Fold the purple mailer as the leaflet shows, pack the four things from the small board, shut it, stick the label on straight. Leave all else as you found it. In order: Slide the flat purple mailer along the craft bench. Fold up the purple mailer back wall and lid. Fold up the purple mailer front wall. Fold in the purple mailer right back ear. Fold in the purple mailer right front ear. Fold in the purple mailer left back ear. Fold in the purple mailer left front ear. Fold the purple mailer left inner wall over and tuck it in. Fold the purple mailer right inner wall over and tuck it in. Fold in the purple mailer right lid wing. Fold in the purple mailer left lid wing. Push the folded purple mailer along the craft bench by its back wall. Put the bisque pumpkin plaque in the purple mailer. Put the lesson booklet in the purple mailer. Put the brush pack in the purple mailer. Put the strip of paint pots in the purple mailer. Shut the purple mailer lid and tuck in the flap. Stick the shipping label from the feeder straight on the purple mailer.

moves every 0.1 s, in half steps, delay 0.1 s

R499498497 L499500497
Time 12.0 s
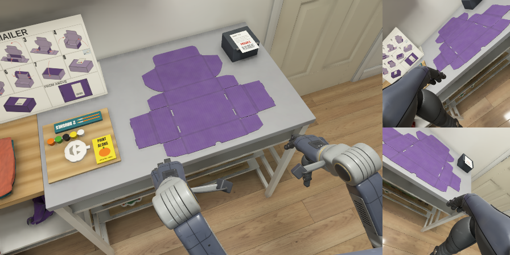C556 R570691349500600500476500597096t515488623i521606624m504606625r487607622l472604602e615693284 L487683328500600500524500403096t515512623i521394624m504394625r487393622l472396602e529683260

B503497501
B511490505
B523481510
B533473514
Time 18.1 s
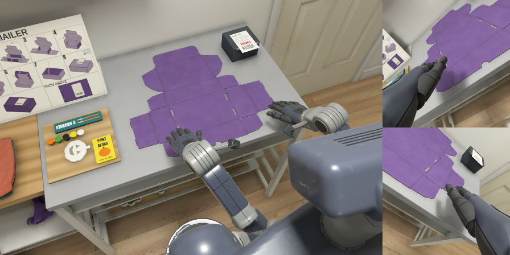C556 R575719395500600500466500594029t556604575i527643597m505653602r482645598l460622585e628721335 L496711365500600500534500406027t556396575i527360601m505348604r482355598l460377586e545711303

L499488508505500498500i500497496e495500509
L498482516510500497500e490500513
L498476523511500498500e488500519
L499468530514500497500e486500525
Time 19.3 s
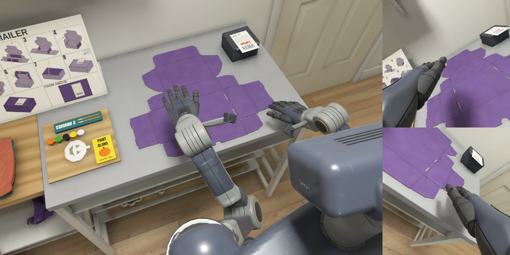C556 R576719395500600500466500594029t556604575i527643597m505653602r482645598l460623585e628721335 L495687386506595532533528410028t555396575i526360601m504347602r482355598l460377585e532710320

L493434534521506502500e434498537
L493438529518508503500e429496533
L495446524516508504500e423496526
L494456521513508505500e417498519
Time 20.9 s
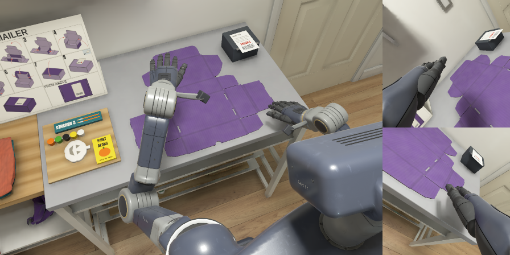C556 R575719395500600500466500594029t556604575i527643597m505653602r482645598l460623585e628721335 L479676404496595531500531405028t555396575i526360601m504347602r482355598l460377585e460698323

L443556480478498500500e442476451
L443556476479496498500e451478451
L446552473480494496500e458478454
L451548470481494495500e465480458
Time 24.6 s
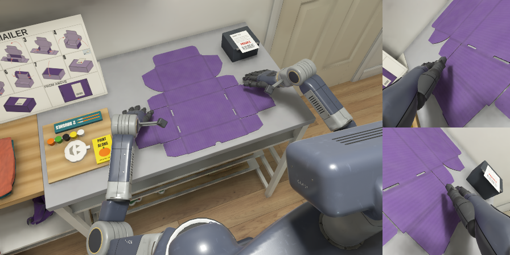C556 R563727440502600498442503582029t556604575i527643597m505653602r482645598l460623585e625704366 L451727399500600498509498400028t555396575i526360601m504347602r482355598l460377585e445698299

hold
R501516498 L501516498
R501530496 L501528496e505508493
R507522483 L506522485e501508486
R514506469 L510506469
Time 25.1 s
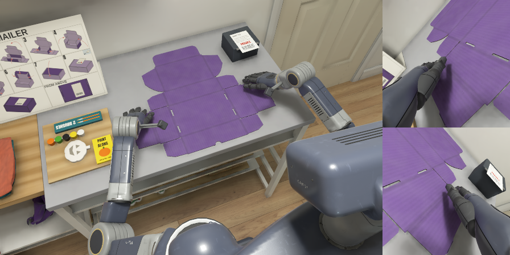C556 R563730440501600498442503582029t556604575i527643597m505653602r482645598l460623585e625705364 L451730398500600498509498400028t555396575i526360601m504347602r482355598l460377585e445699298

R523502451500498500500 L520500450500502500500
R531500441500496500500 L524500439i500498497
R534500440498494499500m500498503e522522455 L525500435498504499500i501497496
R531500441498494499500m500497503e519520456 L527500437498506499500
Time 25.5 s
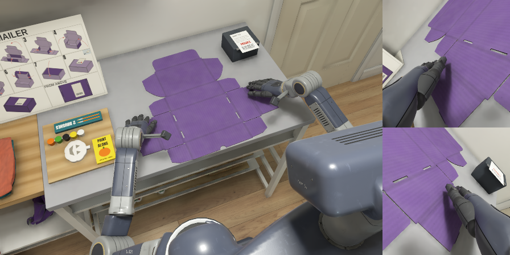C556 R568731431501600499441501581030t556604575i526644597m504655600r482645598l460623585e628711356 L455731389500600499509499400028t555396575i526359600m504346601r482355598l460377585e447704290

R531500443498496499500e514522454 L525500441497506501500i501497495
R530500445498496499500m500497503 L523500442497504501500i501497495
R529500449498496499500 L521500446498504499500i501497495
R527500453498496499500 L520502450498504499500i501497495e516512459
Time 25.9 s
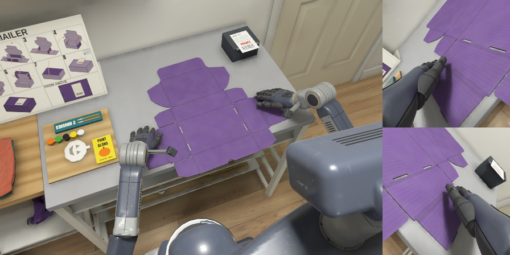C556 R574731419501600499438501579030t556604575i526643597m504654601r482645598l460623585e631716345 L460731376499600498505498400029t555396575i527358598m504346601r482355598l460377585e450709280

R524500456498496499500m500497504 L518500453498504499500i500498495
R522500459 L517500457498504499500i500498497m501501502
R520500465498496499500m501497504 L515500463500504500500i500499498
R515500472 L512500470i500501501
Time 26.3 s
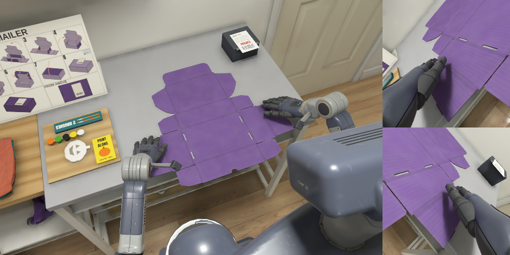C556 R579731409501600499436501577030t556604575i526643597m504654601r482645598l460623585e630720334 L464731366500600498502498400031t555396575i527356595m504345600r482355598l460377585e455712271

R509502482m501497503 L507500481i500502502m501502502
Rm501498502 Lm501502502
hold
Rm501496504
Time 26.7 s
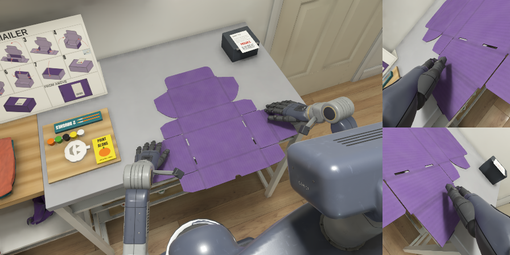C556 R582731405501600499435501576030t556604575i526643597m504654601r482645598l460623585e629722330 L465731362500600499501499400030t555396575i527357596m505346601r482355598l460377585e458713267

Lm500502502
R501500498
hold
Rm501496505 L501502498
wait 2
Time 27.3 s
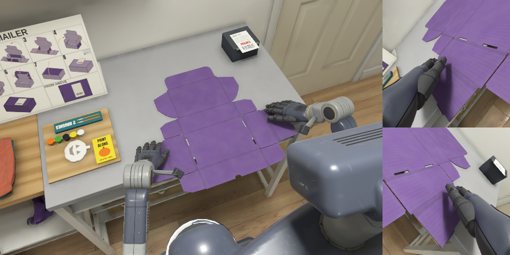C556 R582731405501600499435501576030t556604575i526643597m504654601r482645598l460623585e629722331 L465731362500600499501499400030t555396575i527357596m505346601r482355598l460377585e458713267

hold
R499476502 L499476502m500503503
R497456501500498500500 L495456509498502499500
R495464479503486503500m500499500e516492508 L482464523503510499500m500500501
R492486450506474507500m499502497e498512467 L470484538505516498500m500498499
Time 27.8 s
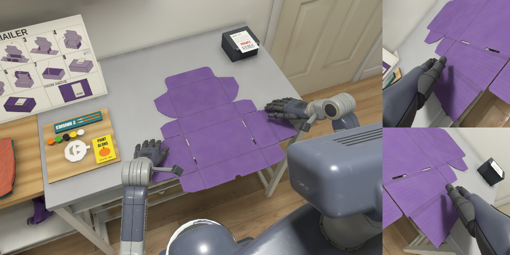C556 R581728406501600499435502576028t556604575i526643597m505651605r482645598l460623585e631720334 L465728363500600498501498400029t555396575i527357596m505348603r482355598l460377585e454711270

R491494436507468509500m499503497 L466492543508518497500
R488496437506468511500m499503498 L464494544510520497500m500499498
R487496439506468511500m500501499 L463496546509520499500m500498497
R485498440506468511500 L465496546509520499500e476474527
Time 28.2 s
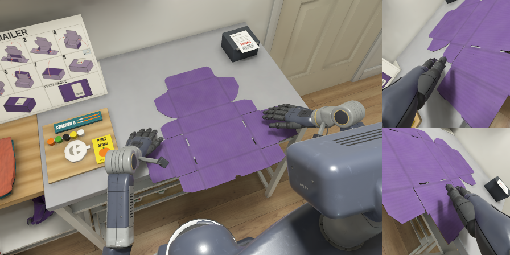C556 R579724394494600503420493560029t556604575i526643597m504653602r482645598l460623585e628724325 L458724372502600503487503401029t555396575i527357596m505347603r482355598l460377585e448707275

R482500441506468511500m500501498 L467496545510518497500m500499498
R479502443505470508500m500503497 L467496545510518497500
R475502443504480506500 L474498539507516498500
R471502443503492503500 L478500534506514500500
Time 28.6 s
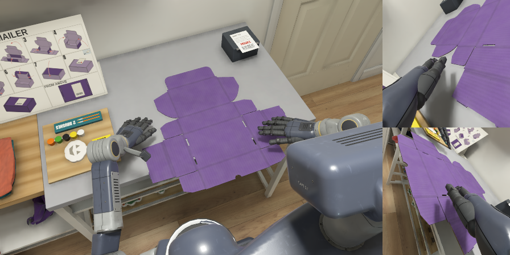C556 R575724383486599506410485541028t556604575i526643597m504651605r482645598l460623585e615728315 L451724382504600508474509404028t555396575i527357596m505348605r482355598l460377585e444702282

R467500442501496503500m500501498e336494458 L479502531506514500500
R458502432499496502500m500500499e357470438 L475508535507516498500
R456514421499496502500m500499500e377450409 L474510544508518497500
R464538428499498502500e392432391 L475514548508518497500
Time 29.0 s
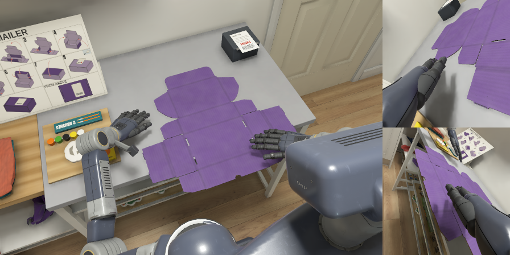C556 R566724369482598508408480534030t556604575i526643597m504654601r482645598l460623585e582726303 L445725391507599512462514409028t555396575i527357596m505350606r482355598l460377585e442698289

R472560444e421424399 L477518549509518499500
R484560468e458446436 L479520548509520499500
R495548490e486474475 L483524545507518498500
R501540503e496490494 L493536536504512500500
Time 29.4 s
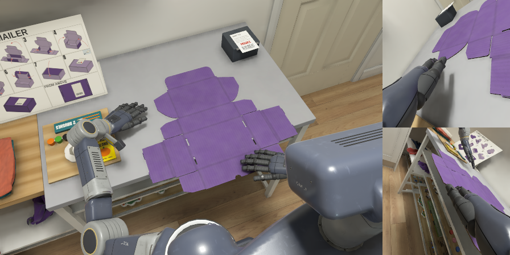C556 R560734357481598507408480533029t556604575i526643597m504653602r482645598l460623585e564712283 L440728401511598516451519415028t555396575i527357596m505350606r482355598l460377585e443694302

R501538503m500499502e499494497 L507544526504506501500
R502524501e500498500 L535532526504508500500
Rm500500501 L562514535505512498500
R503500499 L577506539505514498500
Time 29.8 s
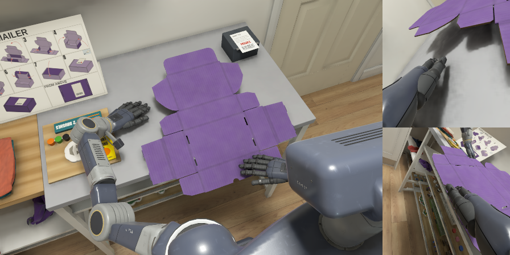C556 R559742357481598507408480533029t556604575i526643597m505653602r483645597l460623585e563710281 L441736410514597519443523421028t555396575i527357596m504349605r482355598l460377585e446693311

L579506539503516497500m500497496
L572504537503516497500
L567502532503514499500m500497496
Rm500499500r499499501 L566502530503514499500m500497495
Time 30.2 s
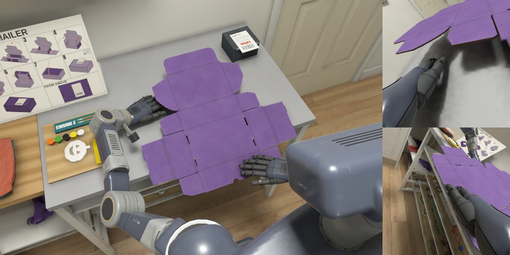C556 R560743357481598508408479533029t556604575i526643597m505654602r483645597l460623585e563710281 L457738418519596520435528429028t555396575i527357596m504348605r482355598l460377585e452693319

R503496499m500501498 L560500528500512500500m501497495e522484537
R503484499m500500499 L537498516500508500500m501497495
R498468499497502501500 L513498505m501498495
R477450504497510503500m500499501r499499501e493496497 Lm500499497
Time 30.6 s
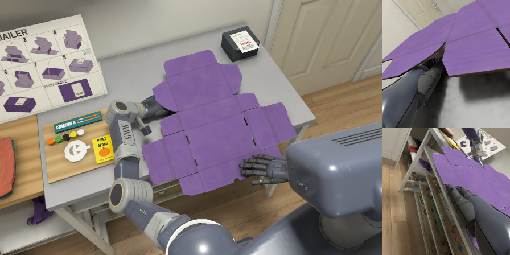C556 R560741357481598507408480533030t556604575i526643597m505654601r482645597l460623585e563710282 L469738424521596519429529435029t555396575i527357596m504348604r482355598l460377585e456691326

R454442508498520506500r501500500e476472484 Lm500498497
R433462517499526508500r501500500e459450473 Lm500500501
R423488526499526508500e446434473
R417502532499524508500e446430479
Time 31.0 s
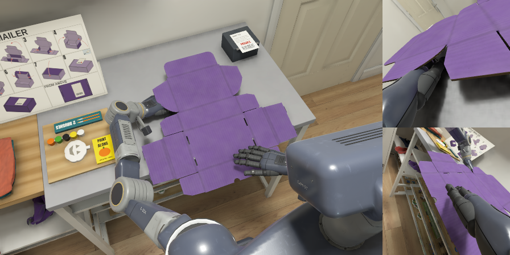C556 R550731360478597508414477545029t556604575i526643597m505653602r482644598l460623585e559705279 L469738424521596520429529436030t555396575i527357596m505345600r482355598l460377585e456691326

R416504534499524508500e460438482
R416506534499524508500e471448487
R417510532500522506500
R424522530500518506500e495490496
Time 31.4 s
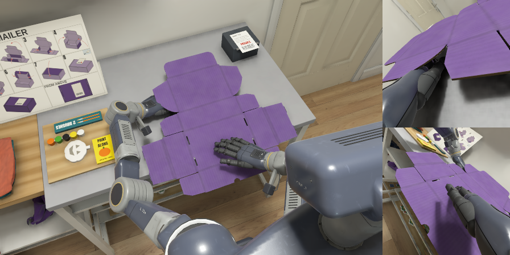C556 R534732366475596510423474559029t556604575i526643597m505653602r483644598l460623585e549691275 L469738424521596520429529435029t555396575i527357596m505346602r482355598l460377585e456691326

R435534528500514504500e514522501
R464546516501508503500m500499501e522534504
R490550503 L505494498
R501538498498500499500m499499502 L507482498500508500500
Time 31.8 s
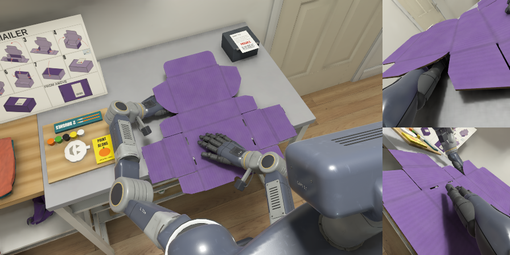C556 R518738373473595514433471568030t556604575i526643597m505655600r483647595l460623585e551693274 L469738424521596520429529435029t555396575i527357596m505346602r482355598l460377585e457691326

Rm499496505r499497504l499500500 L509468499500516500500
R502520494 L519456496500524500500
Ri500498503m499496505l499497504 L528450487501530503500
Rr499495507 L538452480501532503500
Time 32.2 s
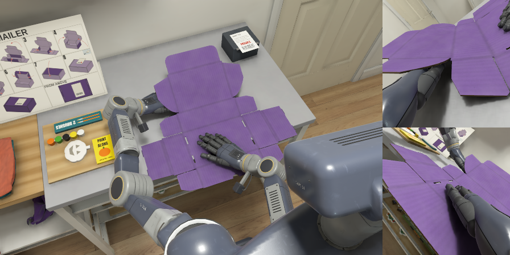C556 R518740374471594517434467568032t556604575i527645594m505657597r483649592l460625582e553695273 L471734424524596517423529443029t555396575i527357596m505346602r482355598l460377585e457686330

Ri500497504m499495506r499494507 L544462474499530502500t501500499
Ri500496505m499495507r499492509 L547472467499522502500
R508496495500500500500m499494508r499492509l499496505 L503496497502496501500t503500498
Rm498493509 Lt505501498
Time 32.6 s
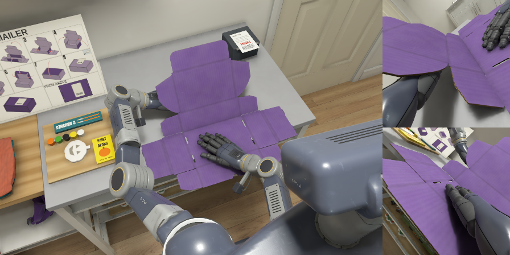C556 R518740375470594518435467568032t556604575i527645595m505657597r483648593l461625583e554695273 L478727419526596512413529461029t552395575i527357596m505346602r482355598l460377585e458684332

Ri499499501r498494507 L498494499
R494506466i500501498m499496504l500500499
R490506464490488492500m499496504r498496504l501501498 L505488493501498503500t504501499
R510494495503502503500m501497504r500496504 Lt505501500
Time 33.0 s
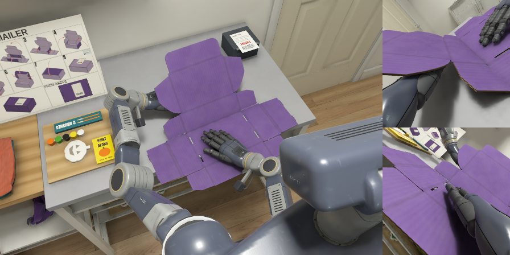C556 R519739378470593522437463569028t556604575i527642599m502653603r481644599l459621587e554696273 L475729421526596513415529457029t556396574i527357596m505346602r482355598l460377585e458684332

R509496499i500501499m501497503l500501499 L502490494
Rm501499501r499498502
R506498490m500501499r499499501 L503492493502498501500t500499500
Rm500500499 Lt498499500
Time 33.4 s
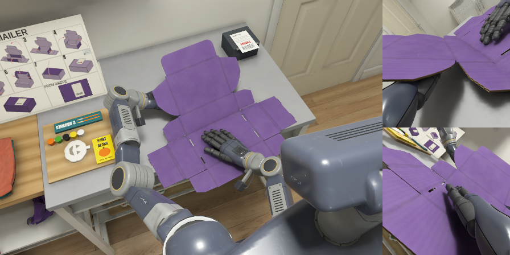C556 R520738379468592524440461570028t556604575i527644597m505650606r482642601l460622585e554696273 L475729422526596513415529456030t559397574i527357596m505346602r482355598l460377585e458683333

R496504477497494497500m500501499r499500500 Lt497499500
R507494492502500501500m500502498r499500499 L508490490t497498499
Rm500502498r501500499 Lt500500499
Rr501501499 Lt499500500
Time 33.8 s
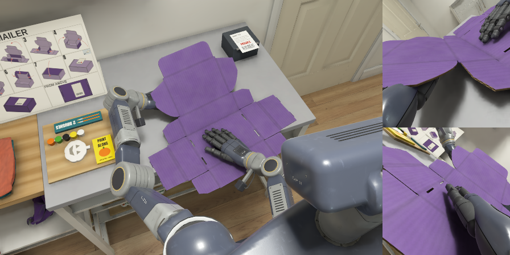C556 R521739380469592525440461570029t556604575i527644597m504653603r481643600l460622585e554696273 L475729422526596513415529455029t556396574i527357596m505346602r482355598l460377585e458683332

R505494491502500501500m500502497r500499501 Lt500500501
Rm500501498r500499501 Lt500500501
Rm500502497r500501500
R505494493502500501500m500501498r500501500
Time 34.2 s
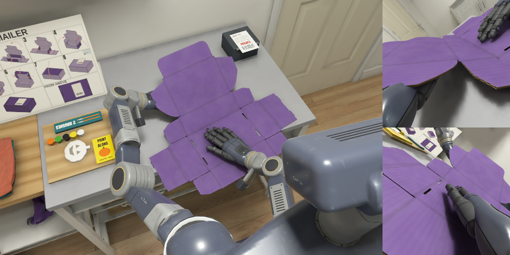C556 R522738380469591526441460570029t556604575i527644597m504652604r482643599l460622585e554696273 L475729422526596513415529455029t556396574i527357596m505346602r482355598l460377585e458683332

Rr500501499
Rr500501499 Lt501500500
Rm499503496
R504494491500498500500r500500499 Lt499500500
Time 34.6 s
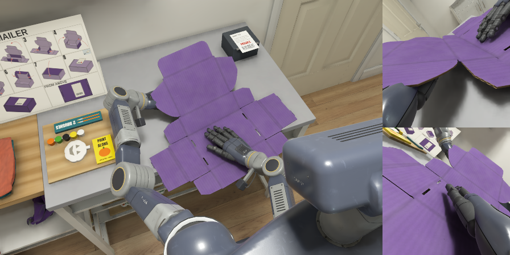C556 R522738381469591526442460571028t556604575i527644597m505651605r482645598l460622585e554696274 L475729422526596513415529455029t556396575i527357596m505346602r482355598l460377585e458683332

R507486492498492499500m499503495 Lt497499500
R512476496497486497500m499503495
R516472504495484496500m500504494 Lt499499500
R512478507493484495500m500504495 Lt501500500
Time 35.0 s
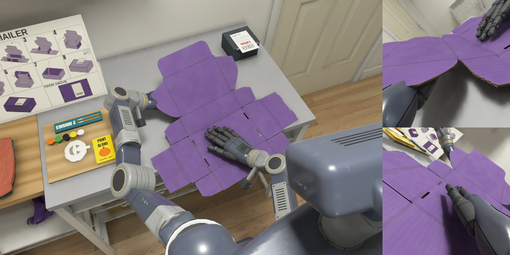C556 R523735380469592524438461568028t556604575i527644597m504651605r482644597l460622585e553698276 L475728421526596514415529456029t554396575i527357596m505346602r482355598l460377585e458683332

R511486500493482495500e488516541
R511494494491480495500m500502497 Lt501500500
R510496491491478496500m500502497 Lt502501500
R508500490493478495500
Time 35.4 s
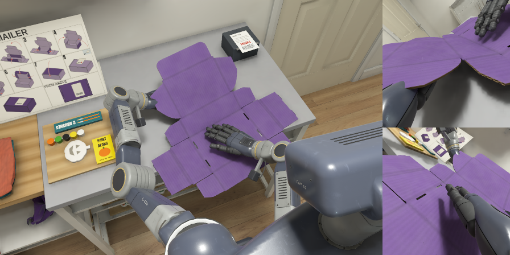C556 R526732380470594514427468560029t556604575i527644597m504653603r482645597l460622585e551702284 L475728421526596514415529456029t555396575i527357596m505346602r482355598l460377585e458683332

R505516487495486496500m500502497
R500532483m500503496
R499540487499500502500m500503497e510500485 Lt499499500
R500544494m501501498e507502492
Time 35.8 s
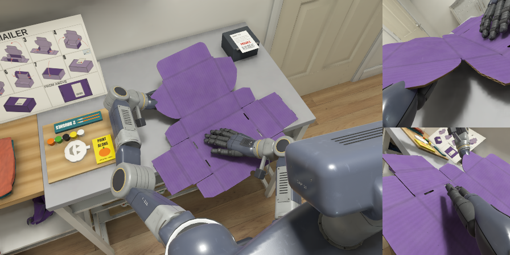C556 R526735377471595507421472554029t556604575i527644597m504653603r482645597l460622585e553705287 L475728421525596514415529456030t557397575i527357596m505346602r482355598l460377585e458683332

R503532499m501500499r500500501
Rm501499500r500499502
Rm501496504l500499502
Ri500498503m501497503r499496506
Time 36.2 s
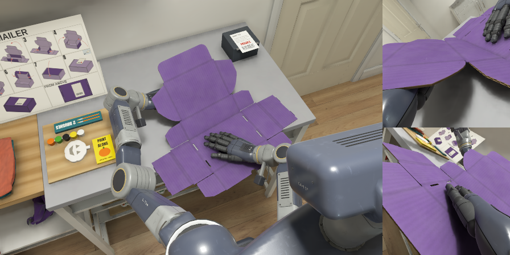C556 R526740377469594510421468553032t556604575i527645595m504657597r483649593l460625583e555706285 L475728421525596514415529456030t556396575i527357596m505346602r482355598l460377585e458683333

Ri499497503m501496505r499495506l500497504
Ri499497504m500495506r499495507l500498502e525524508
Rr499494507l500498502e555546507
Ri499497504m500496506r499494507e568554512 Lt499500499
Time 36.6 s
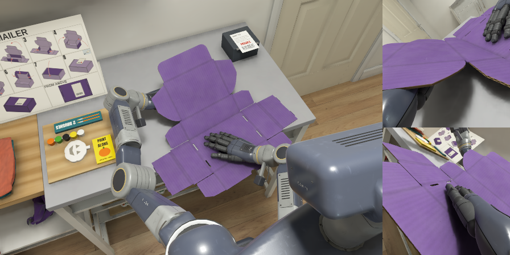C556 R526740377468594511422468553031t556604575i527645595m505656597r483648593l460624583e557707285 L475728421526596514415529456030t556396575i527357596m505346602r482355598l460377585e458683333

Ri499498503l500497504e571552517
Ri499498502m500495507r499493508l500496504e573548522
R501514498m500492509r499492509e573542526 Lt500499499
Ri499497503r499491509l499497503e574538531 Lt500500499
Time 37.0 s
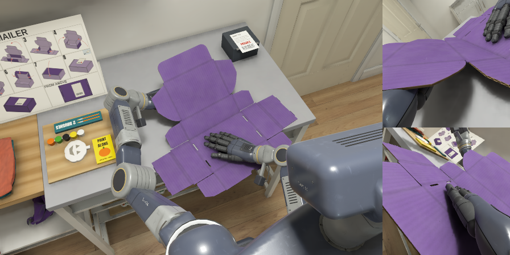C556 R526740377468594511422467553031t556604575i527644596m505656599r483648594l460624584e573718286 L475728421525596514415529455030t556396575i527357596m505346602r482355598l460377585e458683333

Ri499497503m500493508r499491509l499497503e570532534
Ri499499501m500493508e565528536 Lt499500500
Ri499499500m500493508r499492509e557522535 Lt501500500
Ri499499499l500498502 Lt502500500
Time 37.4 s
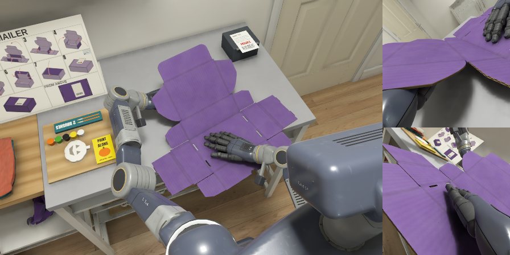C556 R526739377467594511422467552029t556604575i527642599m504654601r483645597l460622586e587724291 L475728421525596514415529455029t554396574i527357596m505346602r482355598l460377585e459683333

Ri499500499 Lt501500500
Ri499500498m500494506
Ri499501497m500493507r498492508 Lt501500500
Ri500502496m500494506
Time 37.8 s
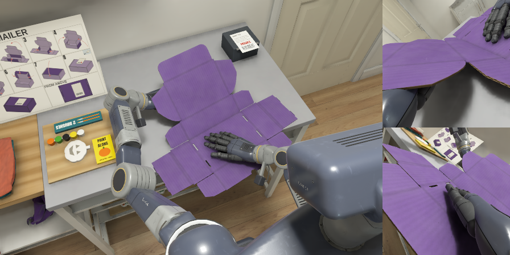C556 R526739377467594511422466552029t556604575i527642599m504654602r483645597l460621586e590725292 L475728421525596514415529456029t555396574i527357596m505346602r482355598l460377585e458683333

R504514495i500503495m500493507l500499502 Lt502501500
R504498495i500503494
R503478497i500504493r499491508l500500501
R503466497i500503496l500501499 Lt501500500
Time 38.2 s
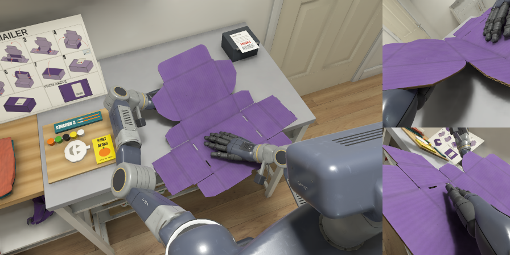C556 R526738377469594510421468553028t556604575i526643598m504651604r482643600l460621588e591725293 L475728421525596513415529456030t556396574i527357596m505346602r482355598l460377585e458683333

R508464495495498496500i501502498l500502498
R528478489497486497500m500504496r500500501l500502498 Lt499499500
R542498486498476499500m500506494r501506495
R530518488r501507493l500502498
